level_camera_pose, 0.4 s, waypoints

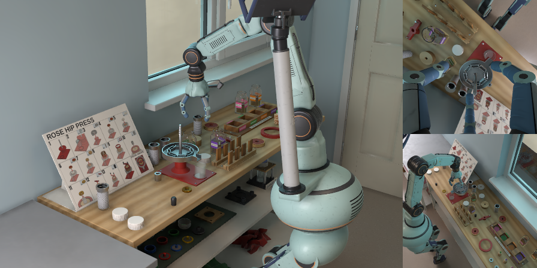R -1 789 2073, 8 99 10, -48 13 -87, 88, tips 0 -52 147, 45 26 146, -45 26 147. Base. Camera 1041, 0 39 92, 100 -1 0
R500697768508599510452513413088t500500500i500500500m500500500 B500500500

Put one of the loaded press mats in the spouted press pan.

R523710791507600507441510420088
